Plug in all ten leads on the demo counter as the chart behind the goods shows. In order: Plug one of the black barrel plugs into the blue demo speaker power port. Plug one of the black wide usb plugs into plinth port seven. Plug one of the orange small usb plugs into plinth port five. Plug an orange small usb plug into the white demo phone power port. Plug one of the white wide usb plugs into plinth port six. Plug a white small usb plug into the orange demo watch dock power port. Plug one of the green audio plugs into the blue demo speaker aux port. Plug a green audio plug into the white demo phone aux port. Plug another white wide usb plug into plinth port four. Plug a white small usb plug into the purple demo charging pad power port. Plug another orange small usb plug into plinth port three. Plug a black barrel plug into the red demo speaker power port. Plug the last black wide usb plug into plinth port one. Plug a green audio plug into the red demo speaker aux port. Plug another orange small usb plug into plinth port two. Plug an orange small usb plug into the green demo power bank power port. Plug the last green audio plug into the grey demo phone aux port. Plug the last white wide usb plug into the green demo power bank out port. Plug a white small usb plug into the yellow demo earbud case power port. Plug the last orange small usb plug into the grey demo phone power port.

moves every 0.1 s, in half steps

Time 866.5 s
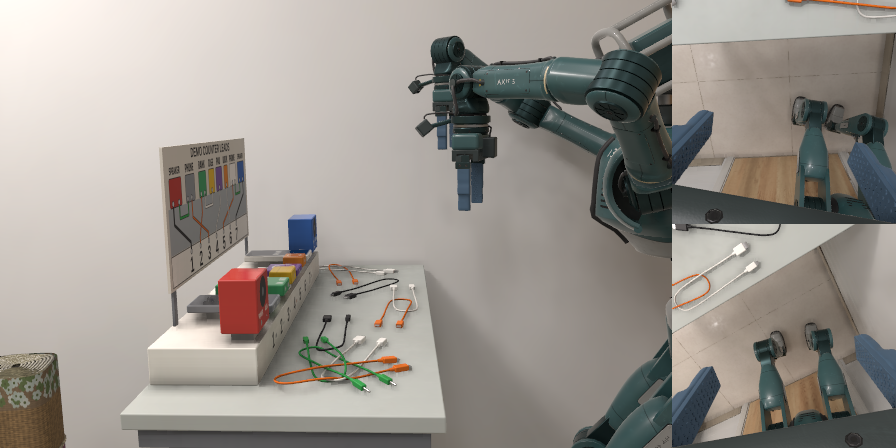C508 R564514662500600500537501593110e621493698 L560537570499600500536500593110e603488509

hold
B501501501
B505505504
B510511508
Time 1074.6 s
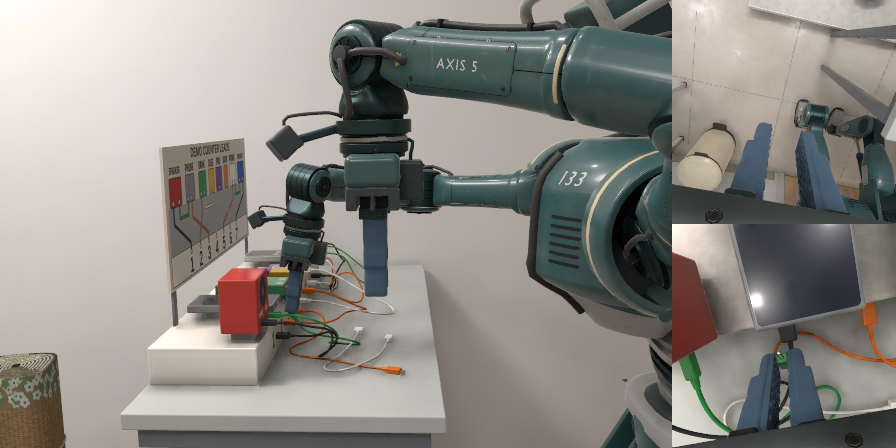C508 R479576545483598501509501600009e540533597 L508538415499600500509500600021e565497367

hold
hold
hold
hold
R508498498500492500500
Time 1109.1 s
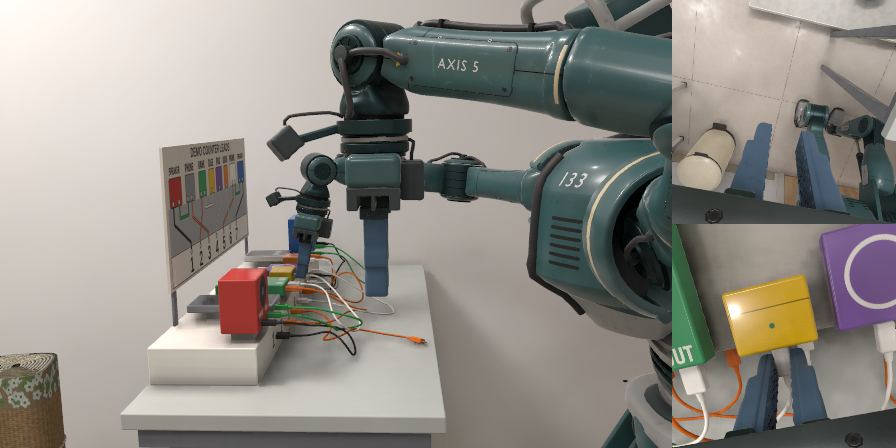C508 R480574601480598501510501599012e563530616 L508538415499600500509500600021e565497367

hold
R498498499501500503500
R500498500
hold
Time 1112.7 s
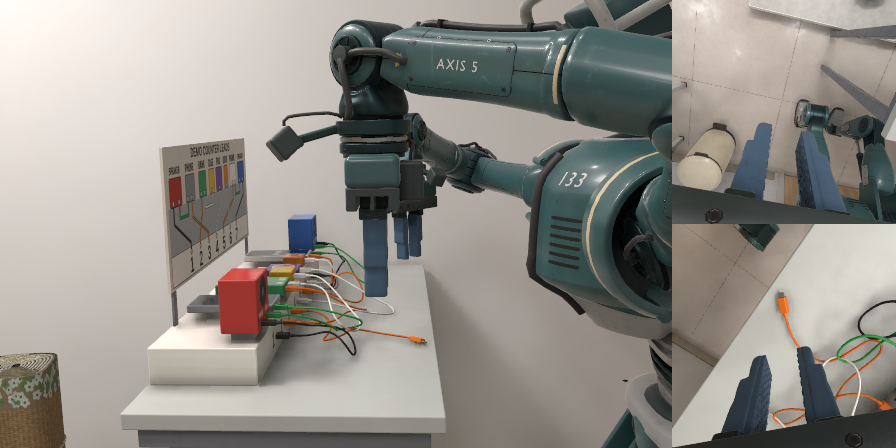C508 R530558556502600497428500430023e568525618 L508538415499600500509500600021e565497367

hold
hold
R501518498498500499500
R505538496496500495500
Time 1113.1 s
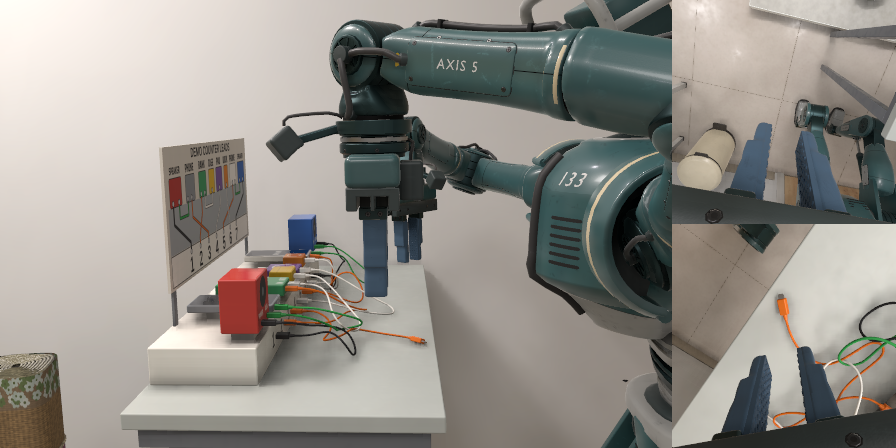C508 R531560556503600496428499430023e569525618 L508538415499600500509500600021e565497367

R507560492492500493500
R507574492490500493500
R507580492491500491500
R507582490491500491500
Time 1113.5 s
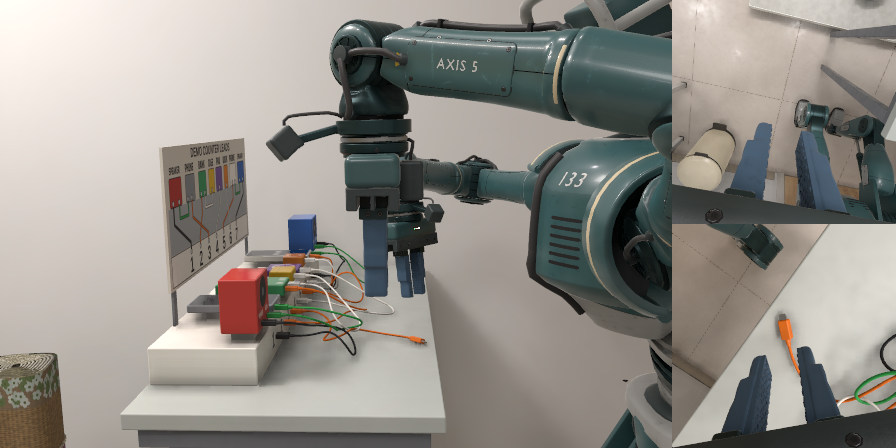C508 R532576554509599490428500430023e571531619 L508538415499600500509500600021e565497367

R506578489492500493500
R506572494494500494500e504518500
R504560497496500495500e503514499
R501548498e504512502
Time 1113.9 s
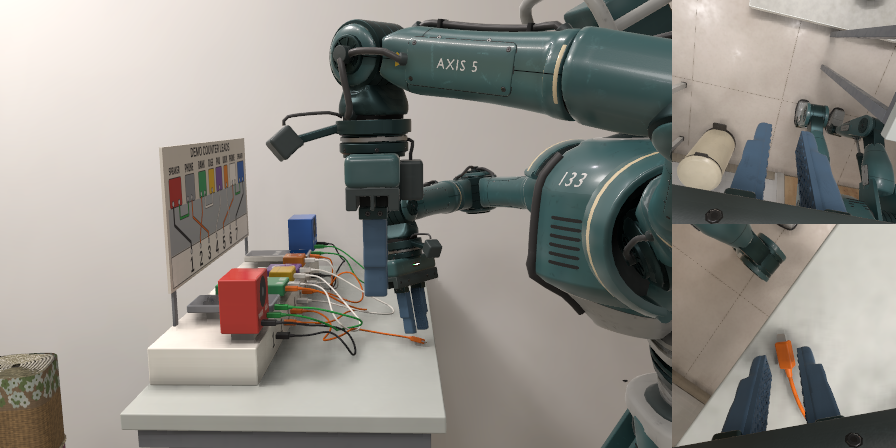C508 R533591553514598486428500430023e572536619 L508537415499600500509500600021e565497367

R501532498
R498518499
R498508499
R500502500
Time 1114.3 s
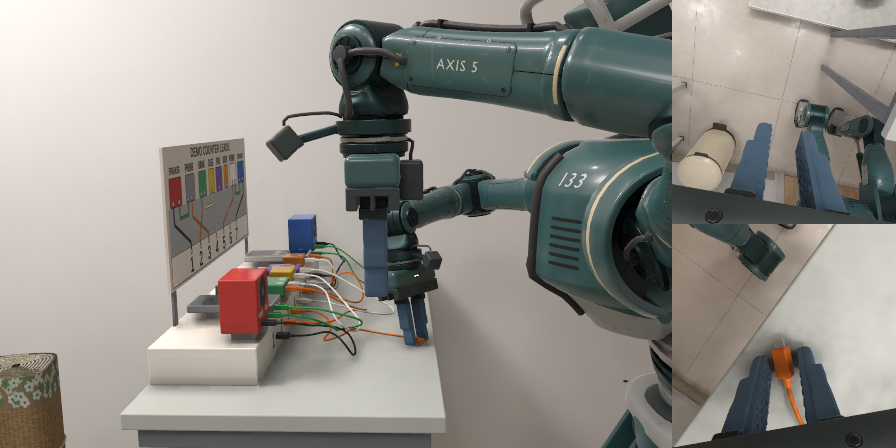C508 R533595553513598486428500430023e572538619 L508538415499600500509500600021e565497367

hold
hold
R500500500500500500477
hold
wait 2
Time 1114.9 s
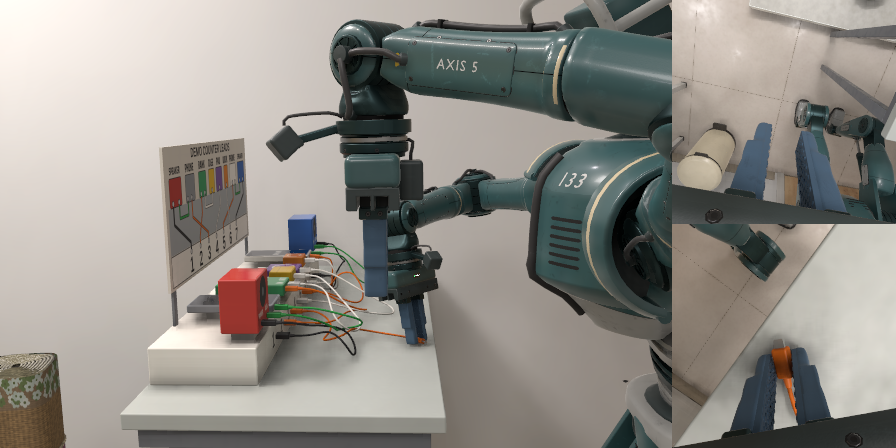C508 R533595553513598486428500430014e572538619 L508538415499600500509500600021e565497367

hold
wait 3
R500500500500500500514
R500500500500500500505
hold
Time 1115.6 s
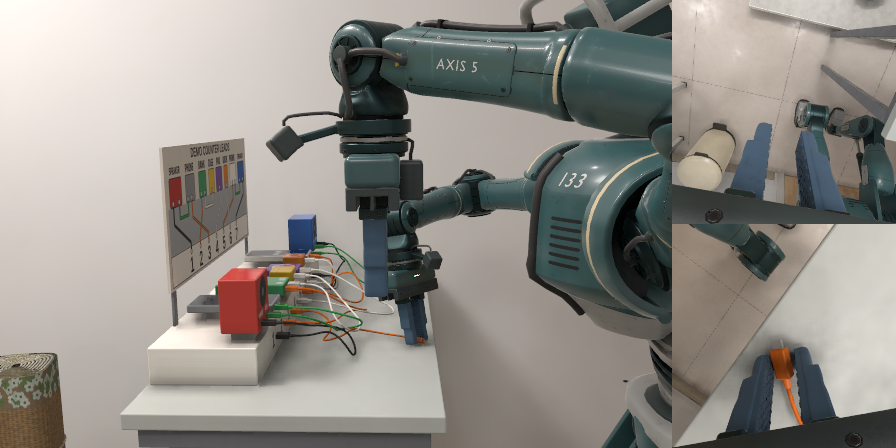C508 R533595553513598486428500430019e572538619 L508538415499600500509500600021e565497367

hold
R500498500497500505500
R498498499493500510500
R498498499488500518500
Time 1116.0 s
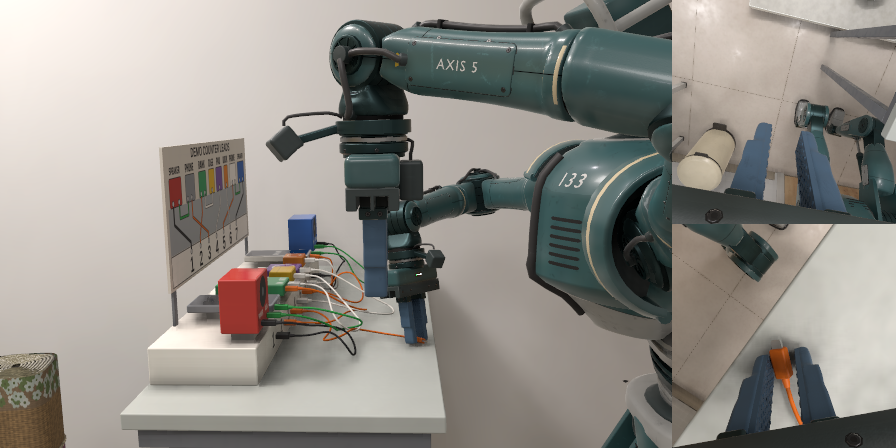C508 R532595553508598482428493431019e574537620 L508538415499600500509500600021e565497367

R500496500483502527500
R502496501481502531500
R502496501480502532500
R500496500481502531500
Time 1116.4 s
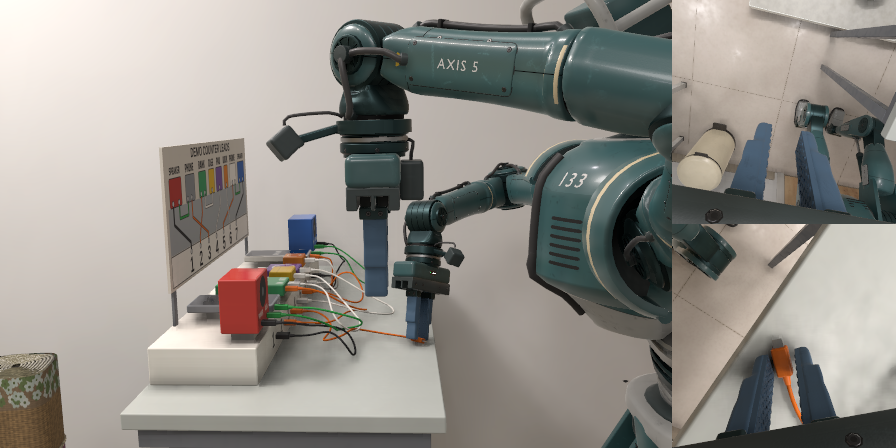C508 R533594553484594469432467434019e590535624 L508538415499600500509500600021e565497367

R500498500481502526500
R500498500488502518500
hold
R500502500499500502500
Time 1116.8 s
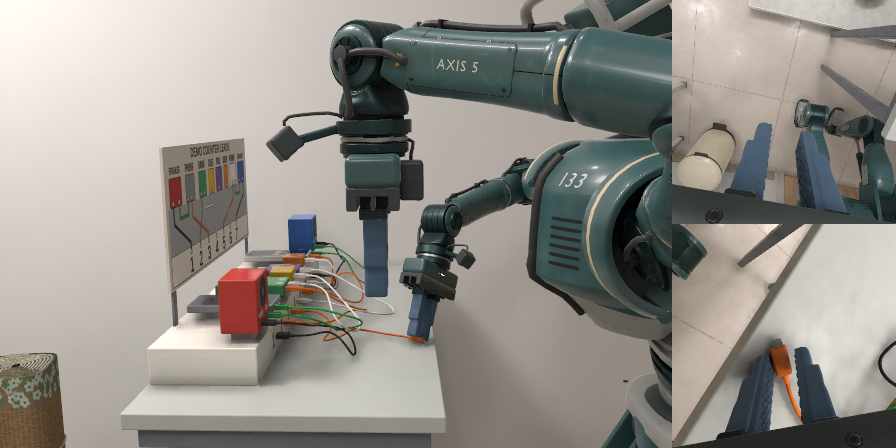C508 R533593553474589463436455438019e601532625 L508538415499600500509500600021e565497367

hold
hold
R497504501506500489500
R497508501515500481500
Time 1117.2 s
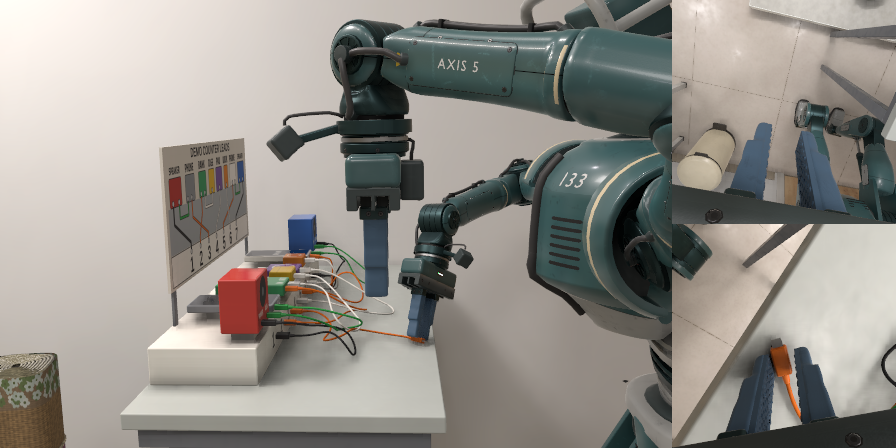C508 R533593553478591465434460436018e599533625 L508538415499600500509500600021e565497367

R497508501514498483500
R497508501508500489500
R497506501506500494500
hold
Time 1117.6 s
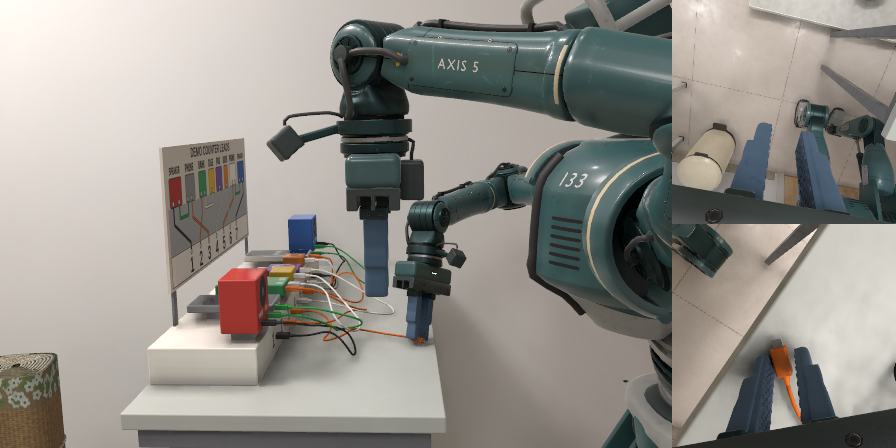C508 R533594553485595471432469434019e591535624 L508538415499600500509500600021e565497367

hold
R497504501500500500481
hold
hold
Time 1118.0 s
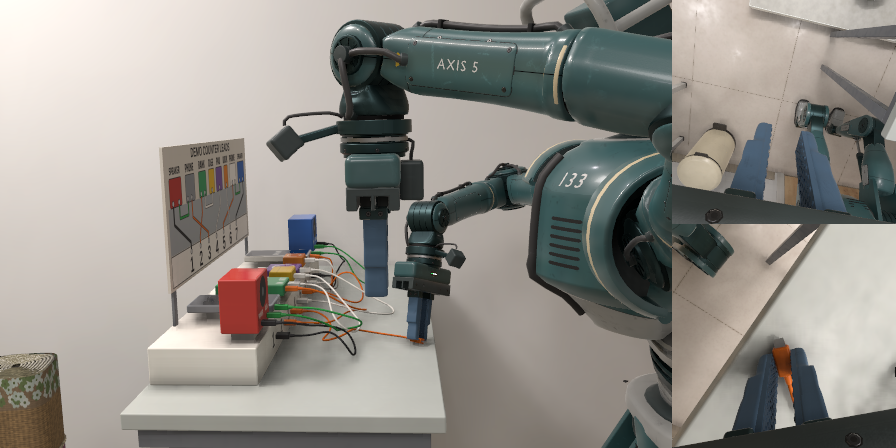C508 R533594553486595471432469434012e591535624 L508538415499600500509500600021e565497367

hold
hold
hold
R498488499
R496472498500506500500
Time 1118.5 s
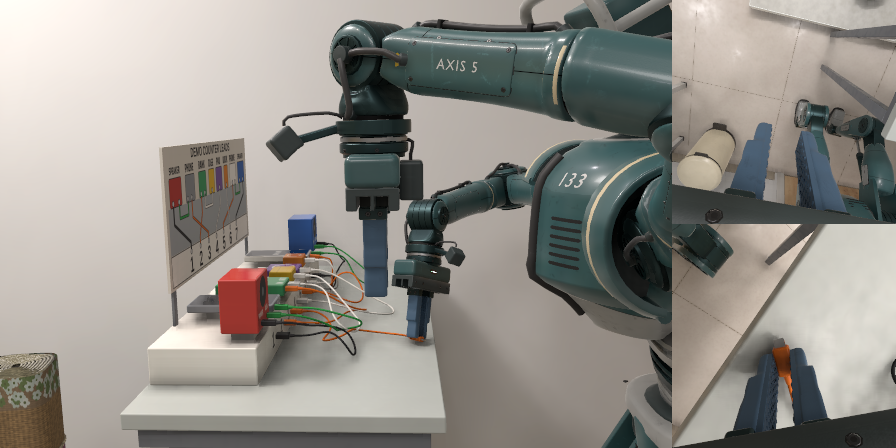C508 R532592553485595471431469434012e591535624 L508538415499600500509500600021e565497367

R488460498501522498500
R478458495503540495500
R473464492504552493500
R470470493504558493500
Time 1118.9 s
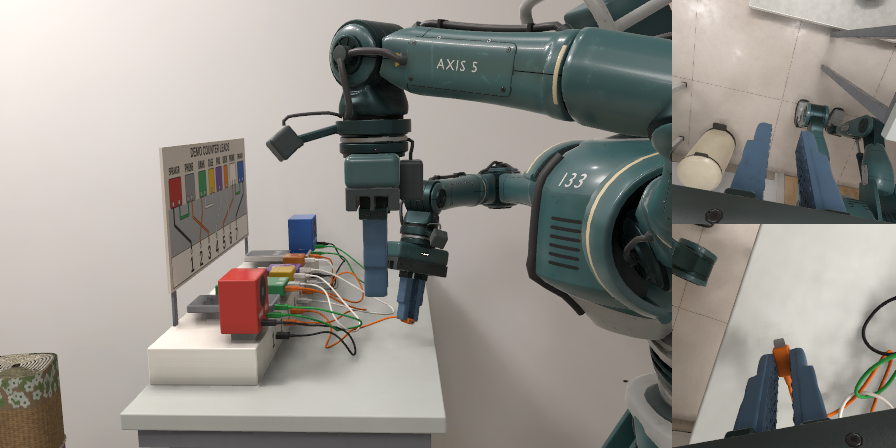C508 R527584552481596478413473459012e585535623 L508538415499600500509500600021e565497367

R467474494502558492500e448494487
R467478494501558494500
R466480495501558494500
R462482498501560494500
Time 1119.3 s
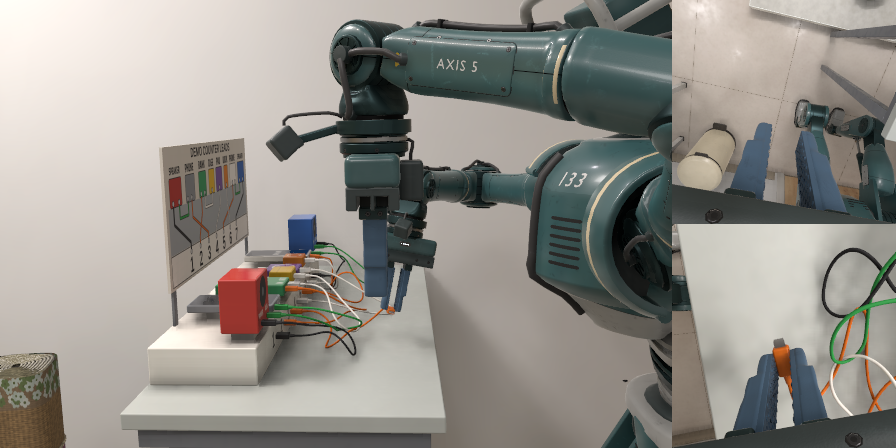C508 R520579551479597488402478500012e574534620 L508538415499600500509500600021e565497367

R460486499499560493500
R459488500497558494500
R458488502497558494500
R458490502498558495500e462492482
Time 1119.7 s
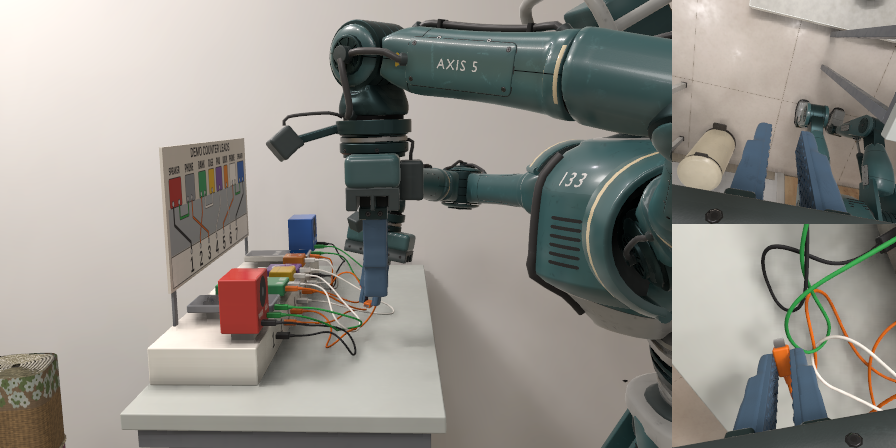C508 R511576551480598496411484543012e564534616 L508538415499600500509500600021e565497367

R458492502497558496500e462490477
R458492502496560495500
R458492502495560497500
R456492501495558497500
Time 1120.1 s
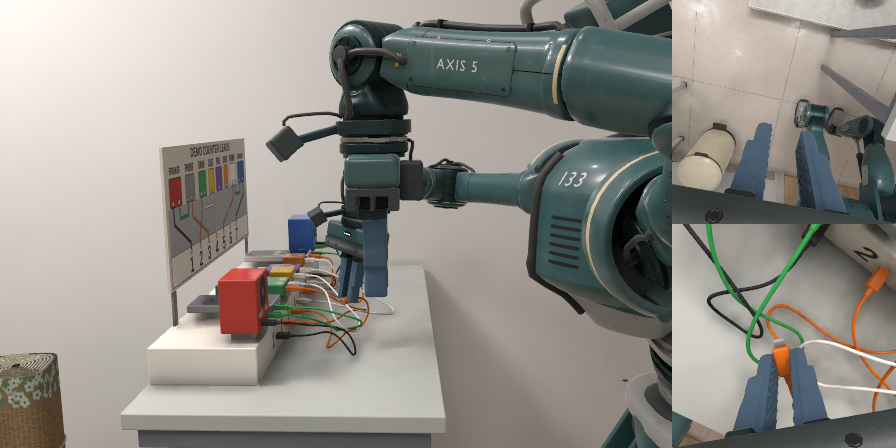C508 R502574552483599501439489578012e556532611 L508538415499600500509500600021e565497367

R455492503495558497500
R452494501494558499500
R447498501494558499500
R442502502491558500500e470494475
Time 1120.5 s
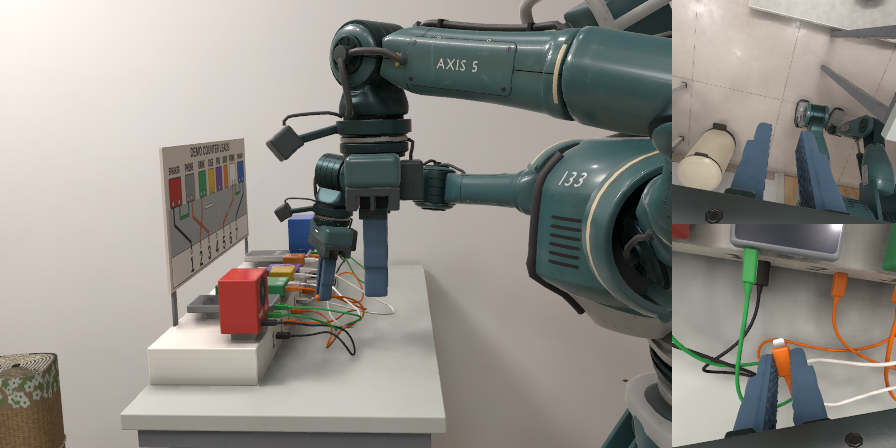C508 R490573552486599503479494598012e549532606 L508538415499600500509500600021e565497367

R442506502491552500500
R442508502492544502500
R456508501494530503500
R472508501495518502500
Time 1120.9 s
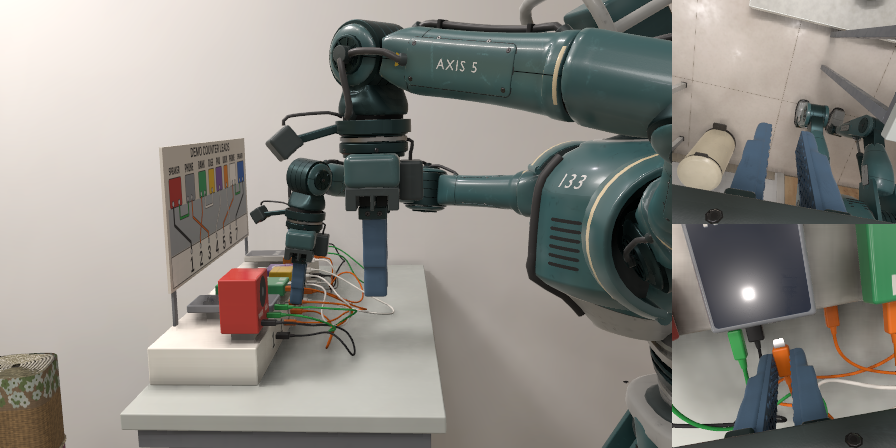C508 R479575553486599501508500600012e544532601 L508538415499600500509500600021e565498367

R486504501
hold
hold
R500500500
hold
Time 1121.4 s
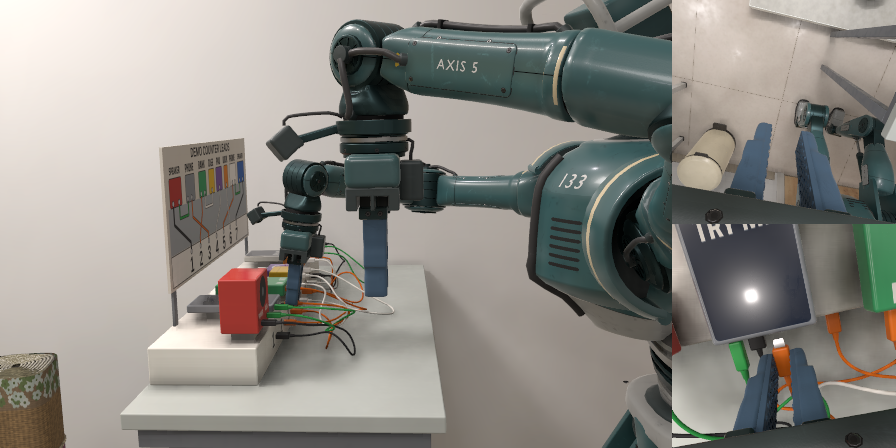C508 R478575553486599500510501600012e543533600 L508538415499600500509500600021e565498367

R496498500
R492498498501500498500
R491498500
R490500501
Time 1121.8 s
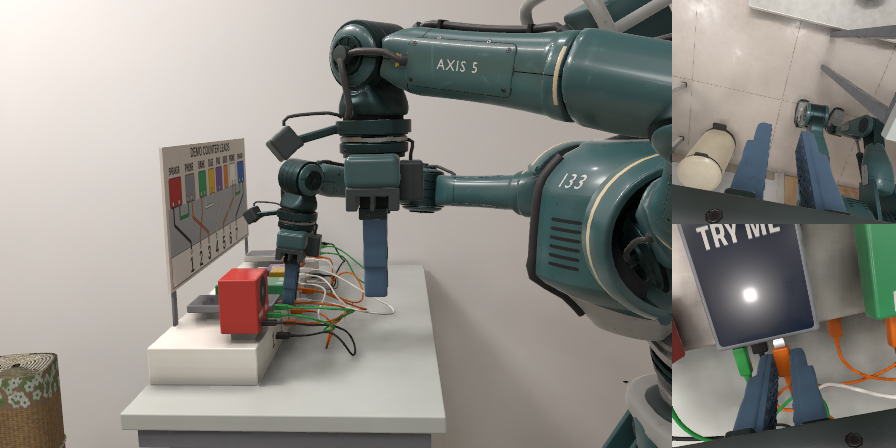C508 R477575553487599501510500600012e542533599 L508538415499600500509500600021e565498367

R487500502
R486500501
R484500500
R481500501
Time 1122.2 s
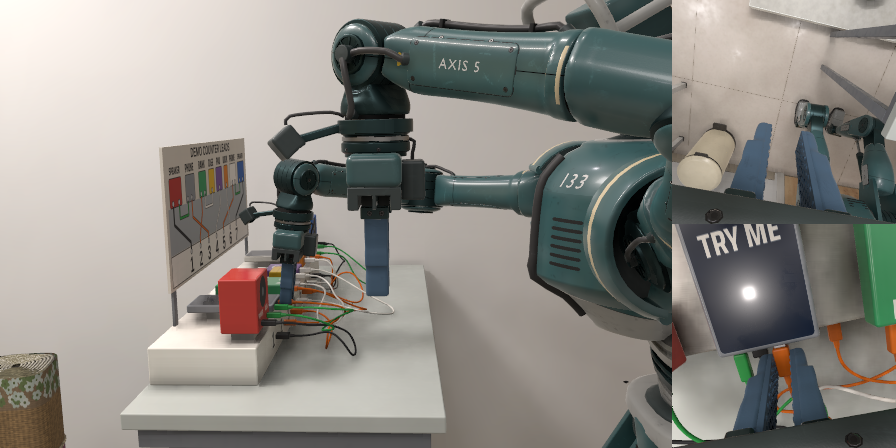C508 R475575553488599501509500600012e541533597 L509538415499600500509500600021e565498367

R478500502
R478500502
R497502501500500504500
hold
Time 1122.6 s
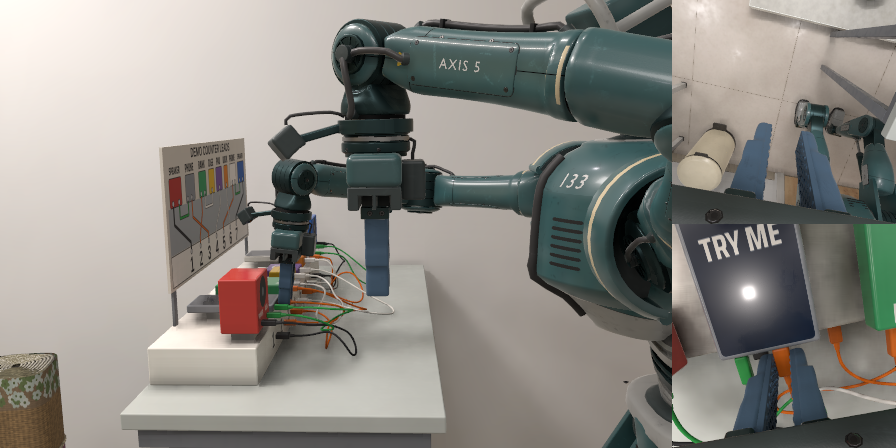C508 R475575553488599501509500600012e540533597 L508538415499600500509500600021e565498367

hold
hold
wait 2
R498500499499502502500
R501500498
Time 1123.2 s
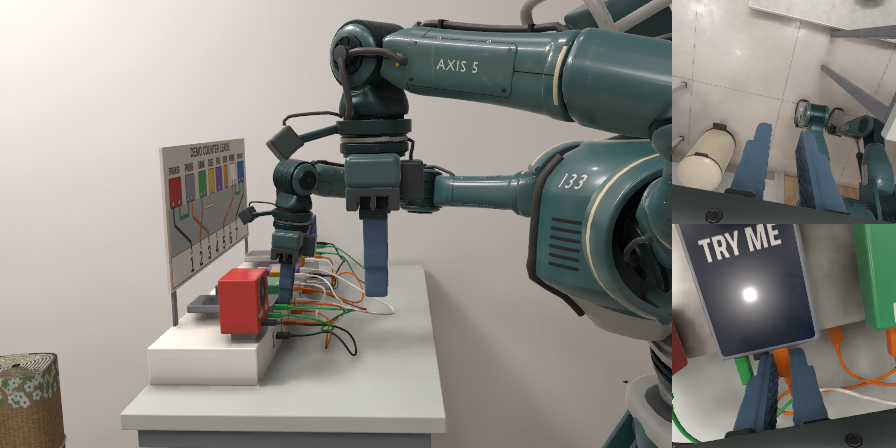C508 R475575553487599501510501599012e541533598 L508538415499600500509500600021e565498367

hold
hold
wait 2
R503500499500500500514
R503500499500500500510
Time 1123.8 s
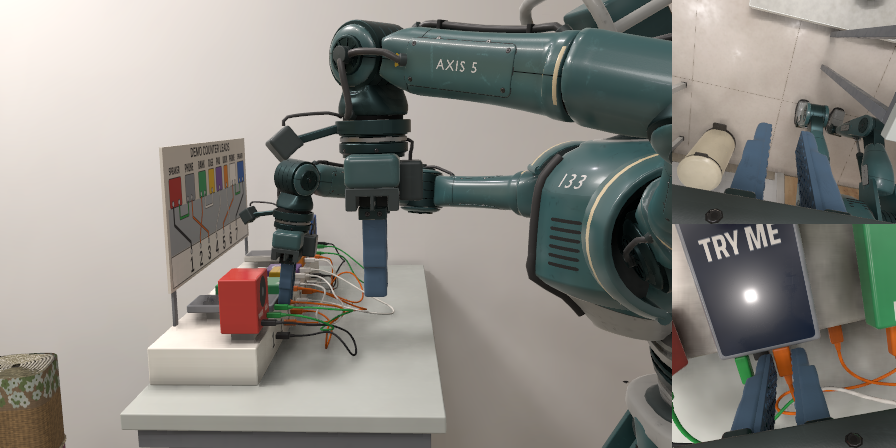C508 R475575553487599501510501599019e541533598 L508538415499600500509500600021e565498367

R500500500
hold
R500496500
R503488499
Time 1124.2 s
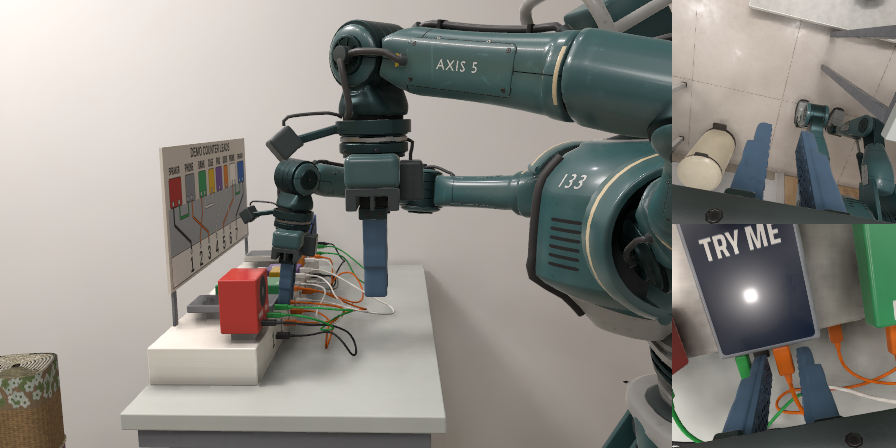C508 R475574553487599501510501599022e541533598 L508538415499600500509500600021e565498367

R504472500
R506456501500504500500
R509438500500512500500
R513420500501518498500
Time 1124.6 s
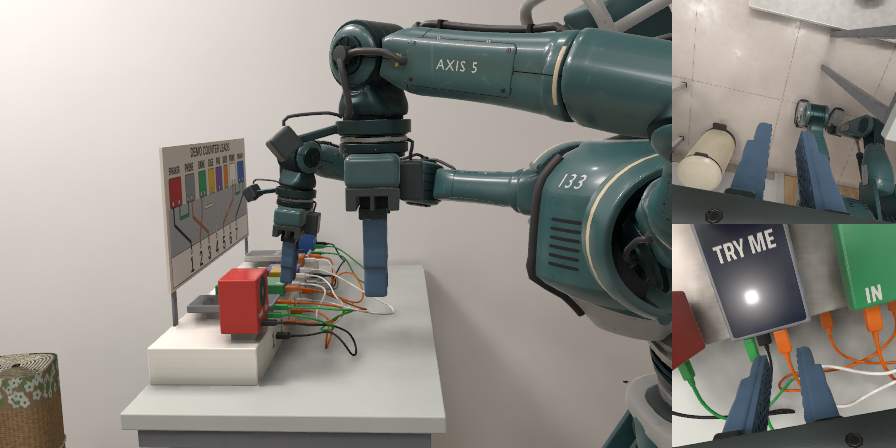C508 R477563553487599502516501599022e541529598 L508538415499600500509500600021e565498367

R529422509499520497500
R554438522498522499500e533460532
R574460536500524500500e553462549
R585478540501522498500e558482552
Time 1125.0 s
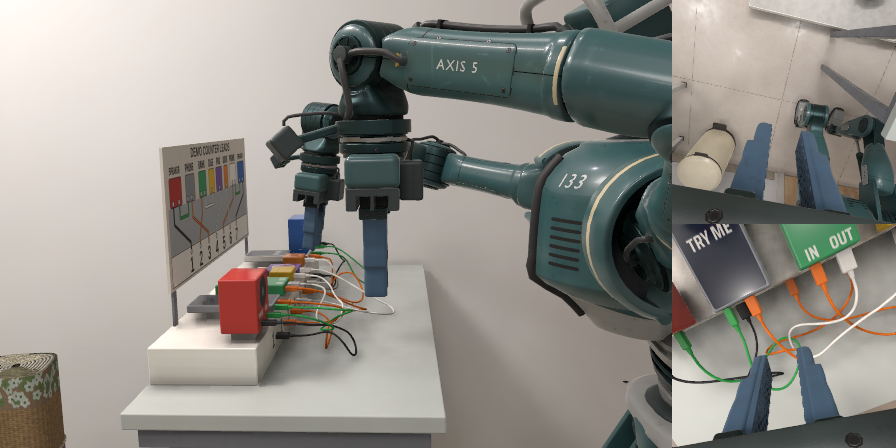C508 R490551558487599504533501595022e547521603 L508538415499600500509500600021e565498367

R588494539499520497500e561502551
R589500542499520497500e565508549
R591502542499518497500e574508549
R589500542499518497500
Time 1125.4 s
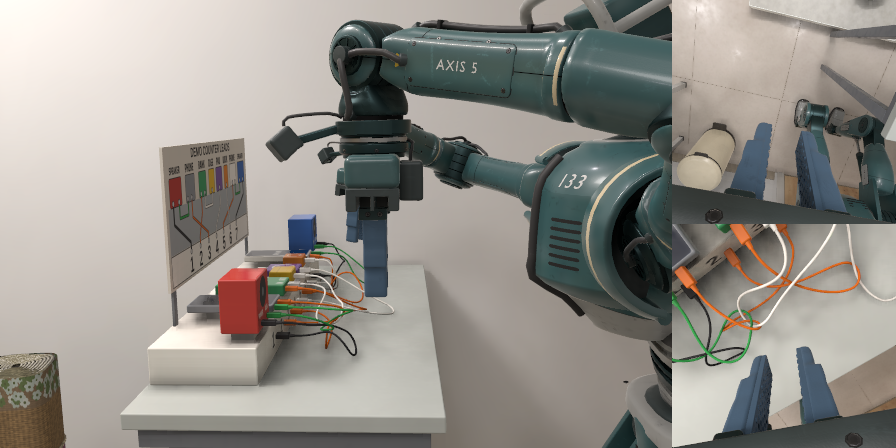C508 R510551567489599505546501589022e562522614 L508538415499600500509500600021e565498367

R584500539499518497500
R577502535499516497500
R560502528499512497500
R539502517499508497500
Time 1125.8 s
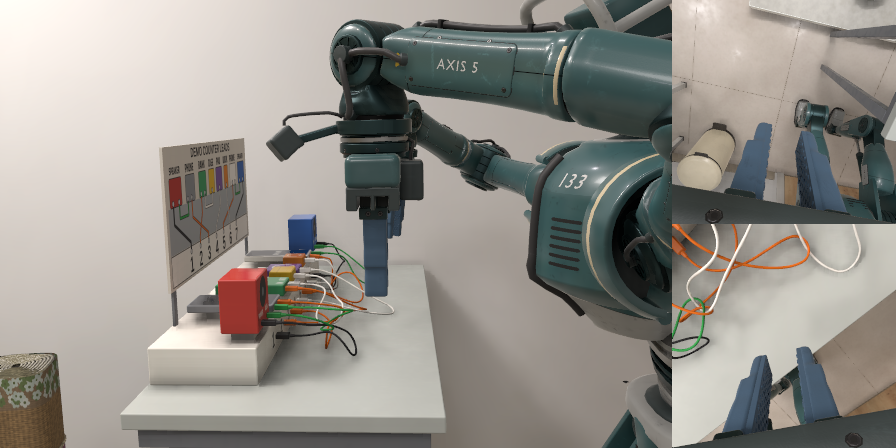C508 R525551574490599505555501583022e577524621 L508538415499600500509500600021e565498367

R520502509
hold
R502500501
hold
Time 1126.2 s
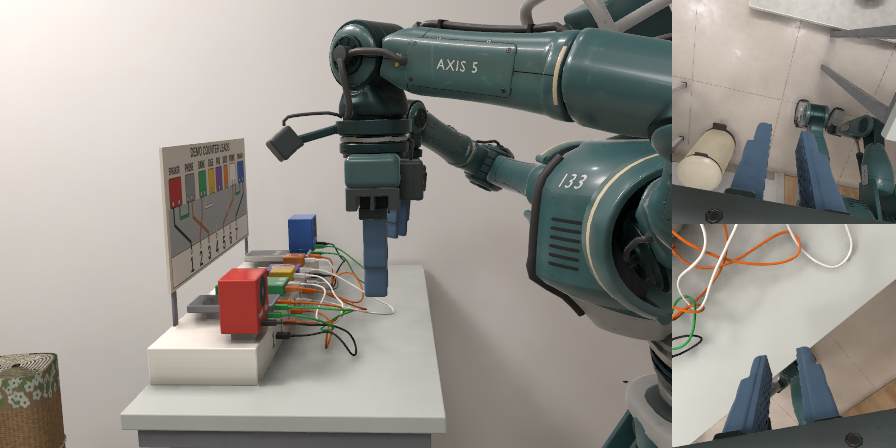C508 R527551574491599505556501583022e579524622 L508538415499600500509500600021e565498367

hold
hold
hold
hold
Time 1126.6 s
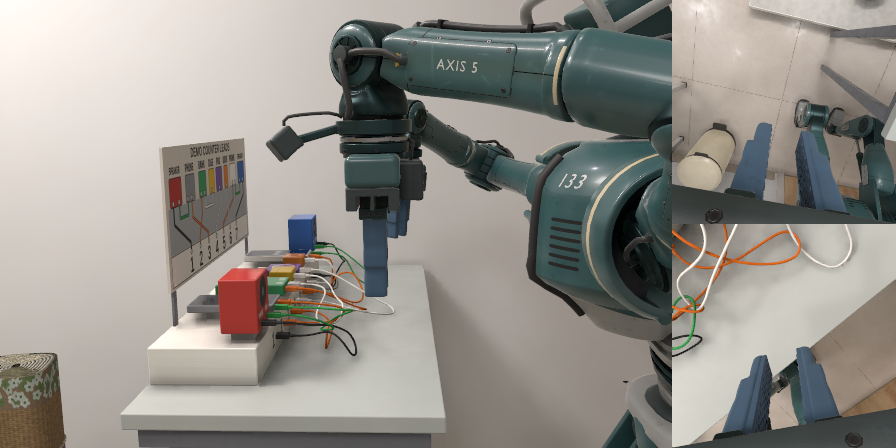C508 R526551574491599505556501583022e579524622 L508538415499600500509500600021e565498367

hold
hold
hold
hold
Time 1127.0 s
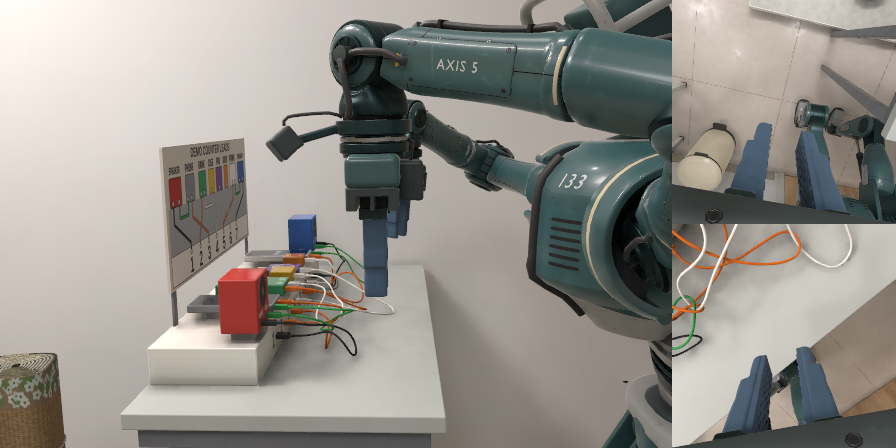C508 R526551574491599505556501583022e579524622 L508538415499600500509500600021e565498367

done
